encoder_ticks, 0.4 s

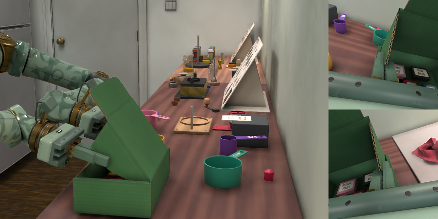R joints 97 35 -111 131 41 -119 150, 539 -127 120, 96 -3 -27, -4 -100 -3, 2. L joints 77 30 -91 127 34 -124 136, 536 90 114, 96 4 -27, 5 -100 4, 2. Torso joints 268. Base. Camera 841 -965 438, -20 95 -24, 98 21 0
3151,2443,789,3541,2513,692,3750,2,2919,2388,1012,3498,2435,637,3594,2,268,0,0,2048

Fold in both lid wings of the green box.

3069,2442,776,3524,2373,655,3752,0,2908,2391,929,3480,2305,647,3633,0,269,0,0,2048
